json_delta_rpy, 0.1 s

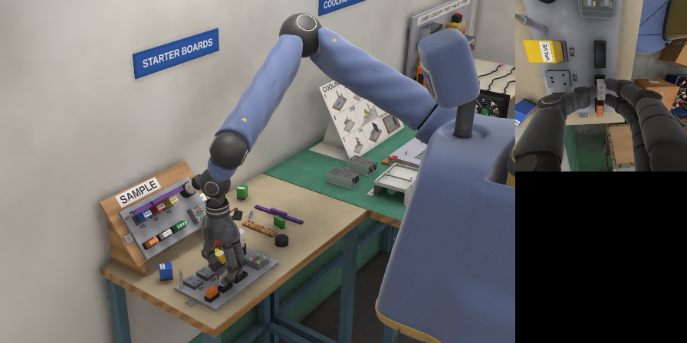R 542 272 60, -8 2 -100, -99 12 8, 7, tips 0 -15 175, 15 13 177, -15 15 177. Camera -344 1392 1069, 51 -74 -45, -83 -56 -1

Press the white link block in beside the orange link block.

{"arm": {"position": {"x": 0.4, "y": -0.3, "z": -2.0}, "grip": 0.00}}
